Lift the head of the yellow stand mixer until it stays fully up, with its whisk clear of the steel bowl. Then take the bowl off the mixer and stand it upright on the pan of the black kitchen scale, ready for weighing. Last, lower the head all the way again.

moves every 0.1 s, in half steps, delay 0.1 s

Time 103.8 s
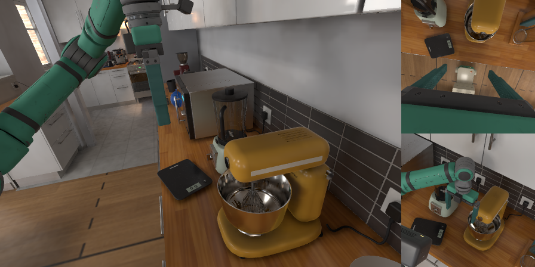C528 R476545360500600500520500402128e411515419

hold
R504502500502500496500
R513504499502500490500
R524506500503500482500
R534508497505500474500
R541510496506500470500
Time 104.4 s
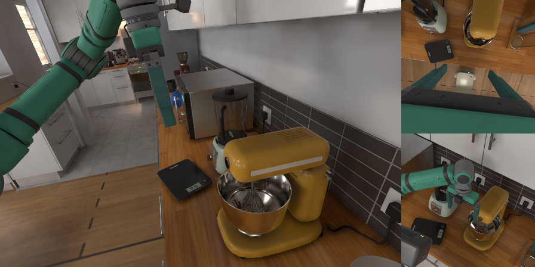C528 R480546360510599502520500402128e410516419

R543510497505500467500
R545510498506500466500
R545510498506500466500e484512513
R545510496506500466500
R547510496508502466500
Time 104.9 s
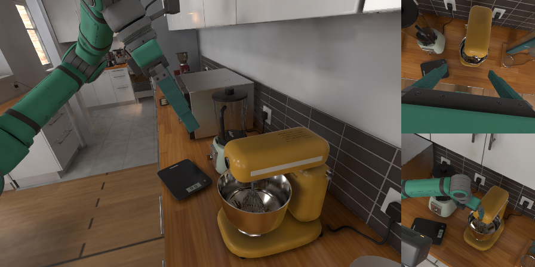C528 R492549359540591508520500402128e407520423

R549512497508502466500
R550514500506500466500
R552514501506500466500
R553516499506500466500e500528511
R554516497506500466500
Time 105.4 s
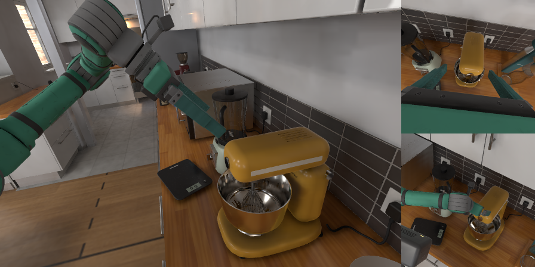C528 R506553359567573514520500402128e406527426

R553516499506500466500
R551516498505502467500
R546514498507502468500
R539510500507500475500e514532504
R527506499503500482500e511520500
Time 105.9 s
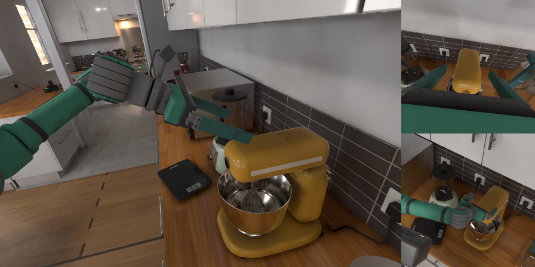C528 R520557358586548517519500402128e409538428

R514502497502500490500
R504502500
hold
hold
R500500500499500497500
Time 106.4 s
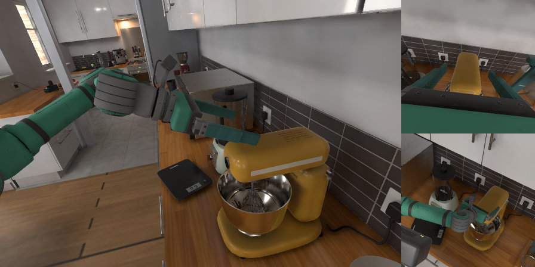C528 R523558358589543518520500402128e411540428

R504506502501500492500
R508512501504500486500
R510520502505500478500
R510526502506500470500e503566508
R512528503506500466500e504576506
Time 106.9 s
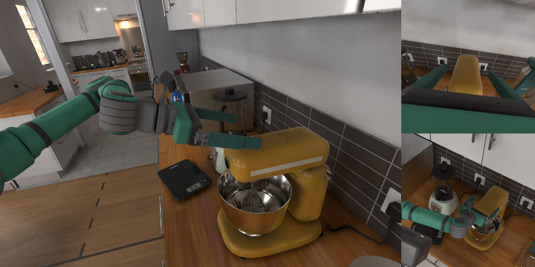C528 R524561359594530519520500402128e411547429

R513530501507500464500e506586502
R511532500507500464500e504594500
R509532500506500466500e502596496
R510536502506500466500e497598492
R510540502508500466500e494598489
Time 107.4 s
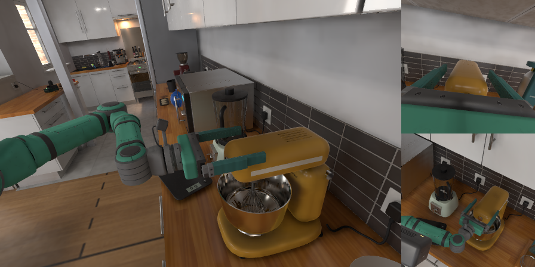C528 R527570359598497520520500402128e412571430

R506536501507500468500e490586487
R504530500505500474500
R504522502504500480500
R502514501503500488500
R500506500502500494500
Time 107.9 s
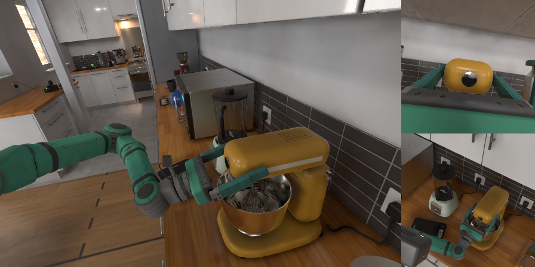C528 R529579359594472519520500402128e410593427

hold
hold
R500498500500500500460
R500498500500500500460
R500500500500500500460
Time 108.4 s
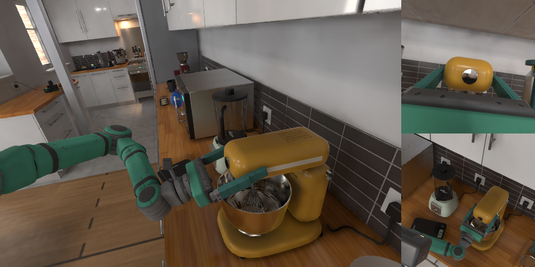C528 R529579359594471519520500402120e409594427

R499500502500500500490
R501498503500500500490
R503492503498500504490
R506482502498500510500
R511466505496500520500e512440512
R515452506494500524500e519416512
R521444507494500528500
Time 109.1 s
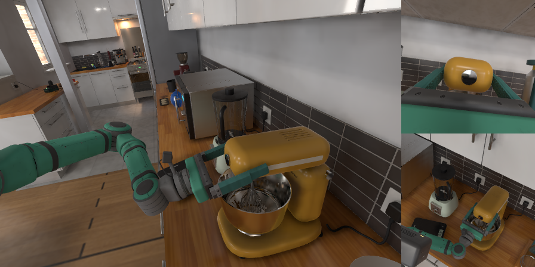C528 R530577359596479520520500402120e411589427

R527442507494500530500
R531442509494500530500e518392499
R535444511494500530500
R537448510493500532500
R539450510493498532500
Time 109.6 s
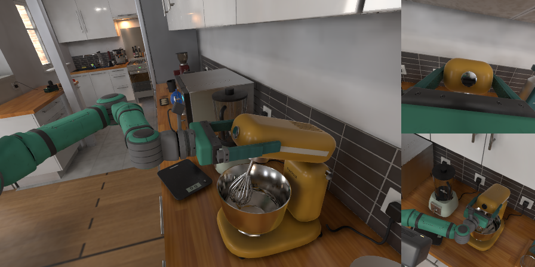C528 R537563360598510520520500402120e416560428

R543452512494500530500e514406478
R545456511494500530500
R547460512494500530500
R547464512494500528500
R542470509495500522500
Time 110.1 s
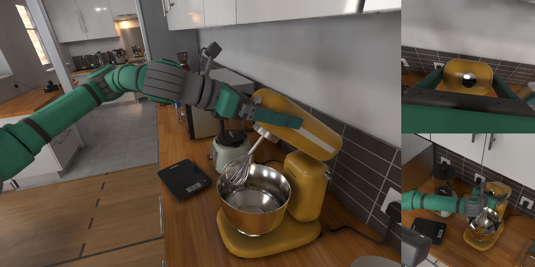C528 R547552363589542518520500402120e421536422

R534476508497500518500e523466473
R525482507497500512500e518474477
R515488505499500508500
R507492503
hold
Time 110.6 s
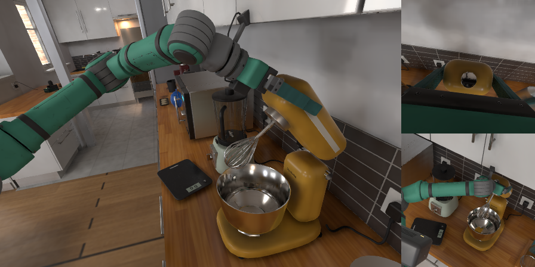C528 R556548364581557516520500402120e427528415

hold
R500496500499500502510
hold
hold
hold
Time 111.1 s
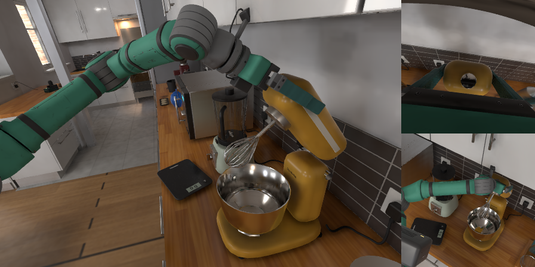C528 R556547364580557516520500402128e427527415

R489502500
R471502496
R448500489
R425500483e458486521
R409504484e445484526
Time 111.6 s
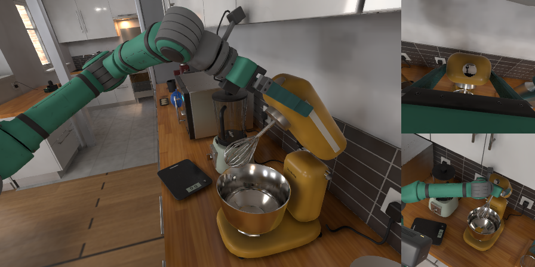C528 R547547363580557516520500402128e424527417

R402510486e442492527
R406522501498504504481e436510538
R418540528497512507500e422536549
R437556551493516510465e413558554
R454562567493518510500e413572550
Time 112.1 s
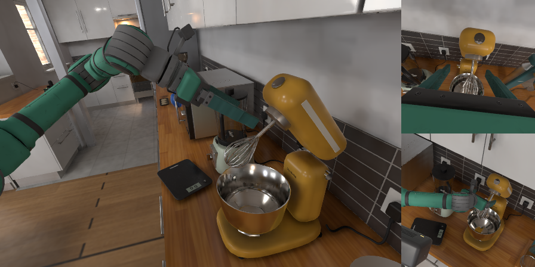C528 R523554365579560511514499401096e406529427

R468568573493518510477e421580542
R477574573493520512500e431580533
R488582558493520512493e449576522
R500592541493520512500e475574513
R512598523495518511496e495570507
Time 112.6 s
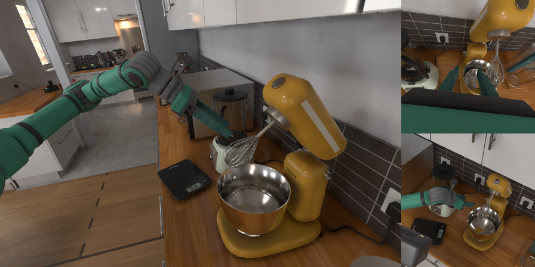C528 R516575383573568492496493400055e386550437

R519594511496516509500e511562500
R519578502496514509500e516548498
R515558500497510507500e512534497
R509532500e507520499
R503512499e503506499
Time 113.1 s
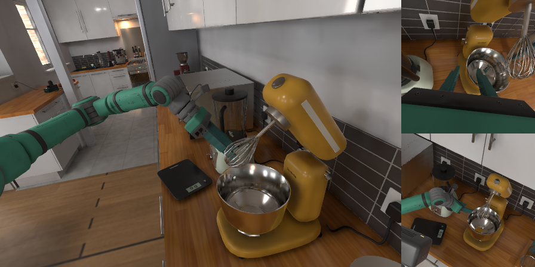C528 R520596385566573480484488402051e387566438

R500502500500500500500
hold
hold
R512510497
R525524493
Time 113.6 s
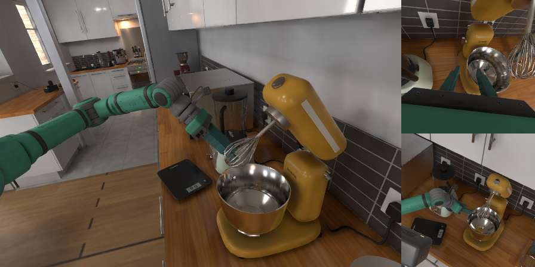C528 R521597385566573480484488402051e388567438

R537540490500502500500
R544548489e539522491
R548550486e540520489
R542546488
R535538489
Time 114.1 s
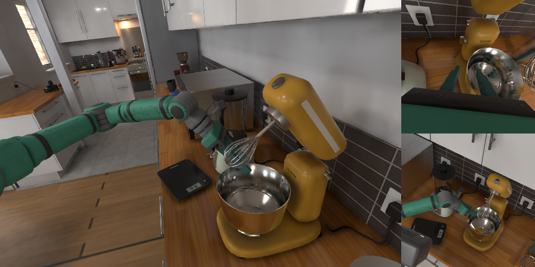C528 R532609382565573479483488402051e397572435

R530530491
R522522494
R513516495
hold
hold
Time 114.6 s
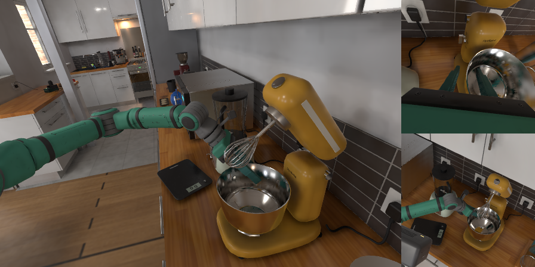C528 R538615380566573479483488402051e403577433

hold
R502500501500500500460
R502500501500500500460
R500500500500500500462
hold
hold
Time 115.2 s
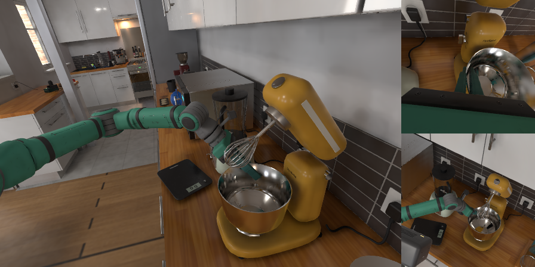C528 R538615380566573479483488402009e403577433

hold
R502498501
R502492501
R502484501
R500476500
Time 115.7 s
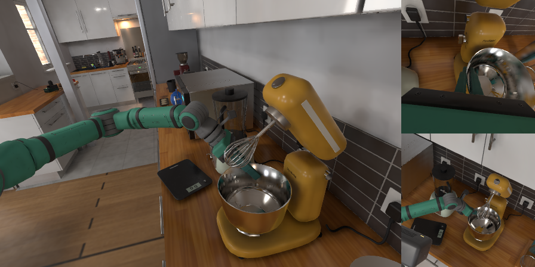C528 R538615380565573479483488402008e404577433

R500474500e499482502
R498478499
R498484499496500500500
hold
R500496500496500500500
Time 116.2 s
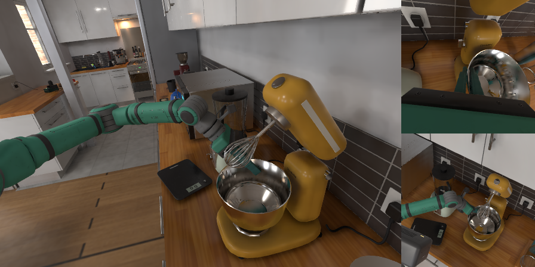C528 R538610380566573480483489402009e404573433

hold
hold
R498492499492500503500
R496486500487500505500
R486486503487500505500
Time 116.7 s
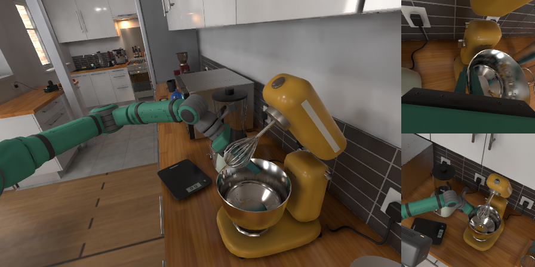C528 R538609380565573479483487402009e404573433

R474488504490500502500
R456490507490500502500
R439496511e445504516
R426498514495500502500e429502517
R419498517e421508516
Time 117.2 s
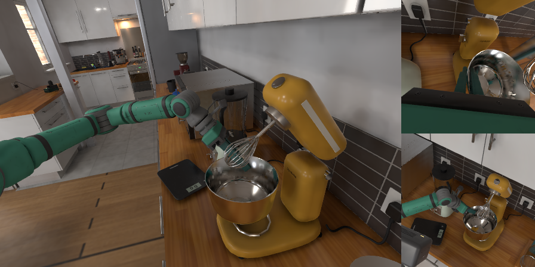C528 R528607382563573473483479404009e395575436

R412498521e414512513
R412498527e411514509
R419498541e409516504
R427500553e412516501
R433500565e418516497
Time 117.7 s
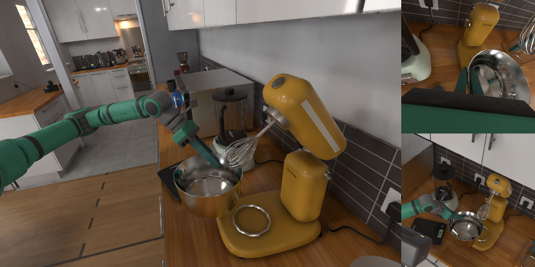C528 R505607389563573473483479404009e371577439

R440500574e424516493
R446500579e432516490
R448502580e439516489
R452502580e448514490
R457502579e456512490
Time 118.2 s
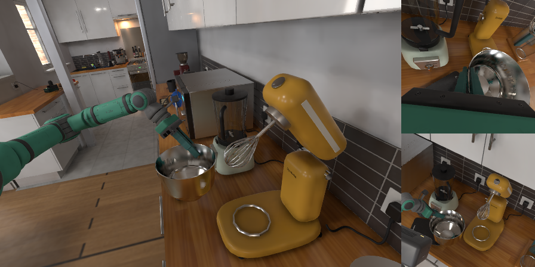C528 R489608409562573473483479404009e351581437

R465504581e469512491
R473504582e481510494
R480504581e491506496
R485506574e496504498
R489510565e501506498
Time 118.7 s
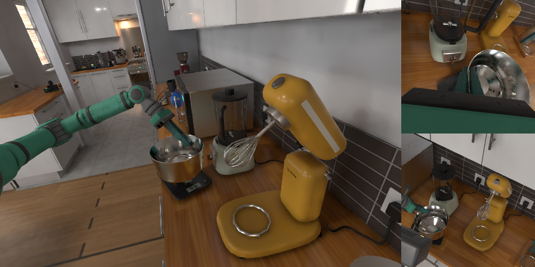C528 R480610432562573472483479404009e344584435

R491514555e503508499
R495516537
R498516521
R498514510
R499510502
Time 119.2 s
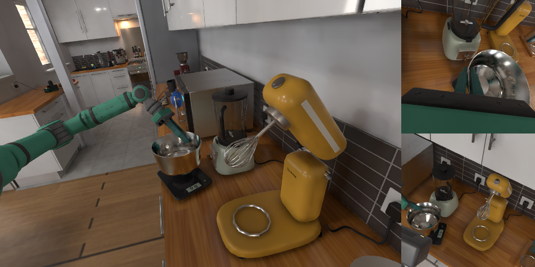C528 R478614445562573473483479404009e344586435

hold
hold
hold
R498504499
R498510499
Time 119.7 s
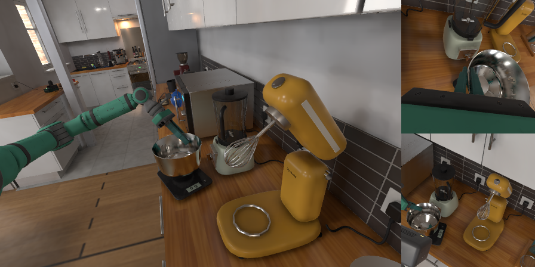C528 R478616445562573473483479404009e344587435

R500510500
R500506500
hold
hold
R499504497500500500540
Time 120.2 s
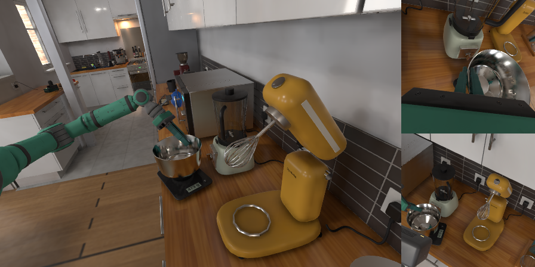C528 R478618446563573473483479404009e344589434

R499504497500500500540
R501502498497500501534
hold
R500496500
R492486503
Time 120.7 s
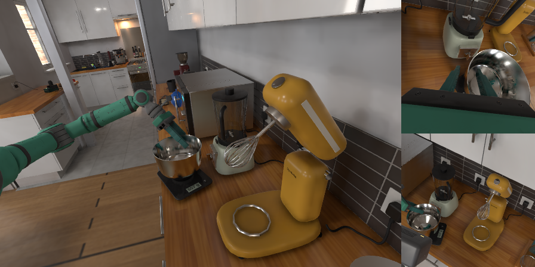C528 R478619445562573473483478404050e344589434

R482472507e484480502
R470452513e478470501
R464436513500500500505e476466500
R470426500501498498500e474462500
R485422480503496497518e476460500
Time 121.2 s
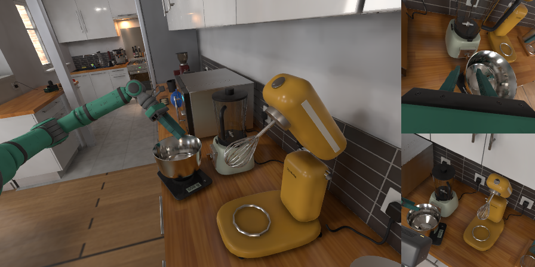C528 R471606448563573473484478404055e340583434

R504424456504494495500e484462502
R523432436504492495513e494462504
R532436427504490495500e502460505
R535438424505490493513e508458506
R535438424505492493500e513454506
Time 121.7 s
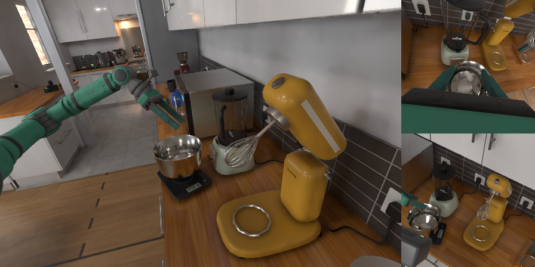C528 R475587433567572482491484402093e337572435

R536438422505492493512e519448506
R535438424505492493500e524442506
R535436424505492493513e529438504
R537438424505492493500e536434502
R538440423505490493509e541430500
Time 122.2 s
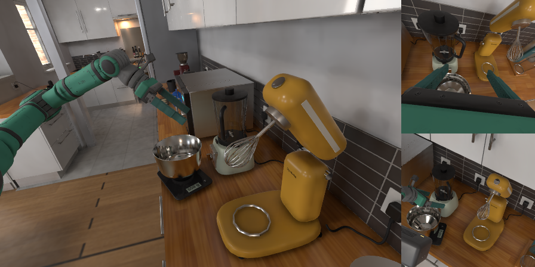C528 R484569411573568492499490401119e343556437

R542446422505490493500e551430498
R549450423505492493500e563430497
R555458423505492493500e575430493
R560466421505492493500e584432488
R564470423503492493500e590436482
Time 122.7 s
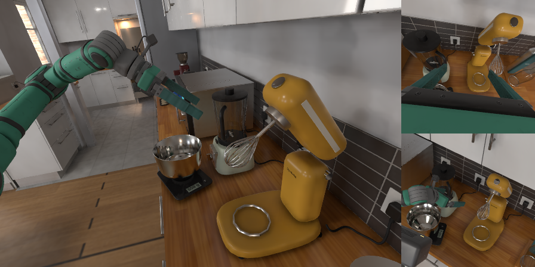C528 R498556390577564502508495400128e359535436

R564472423505492493500e607462483
R564472423504492495500e625488484
R566472424504492495500e633504479
R562472427505492493500e622496470
R555476432505494493500e613502466
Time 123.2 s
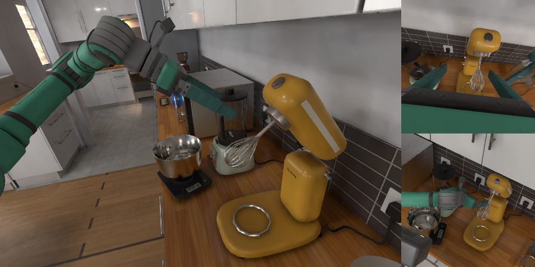C528 R516548368579560511515498401128e391526430

R541480450504494495500e585504469
R530488467e552494477
R513494484
hold
hold
